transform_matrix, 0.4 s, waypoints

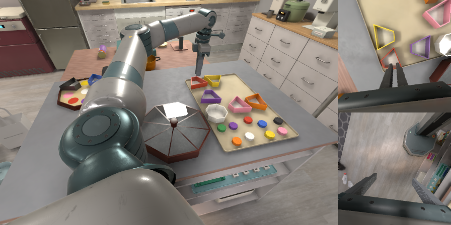R 438 -394 294, 0 0 -100, 0 100 0, 128. L 589 676 98, -1 0 -100, -39 -92 0, 12. Base. Head 62 44. Camera 92 74 537, 33 63 -70, 88 -47 0
right matrix: -1.000 0.000 -0.002 0.438 0.000 1.000 0.000 -0.394 0.002 0.000 -1.000 0.294; gripper: 0.128
left matrix: 0.923 -0.386 -0.010 0.589 -0.386 -0.923 -0.001 0.676 -0.008 0.005 -1.000 0.098; gripper: 0.012
base: 0.000 0.000 0.000
head: 1.083 0.770

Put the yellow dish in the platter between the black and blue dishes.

right matrix: -1.000 0.000 -0.003 0.438 0.000 1.000 0.001 -0.394 0.003 0.001 -1.000 0.294
left matrix: 0.896 -0.443 0.000 0.680 -0.443 -0.896 0.003 0.622 -0.001 -0.003 -1.000 0.081
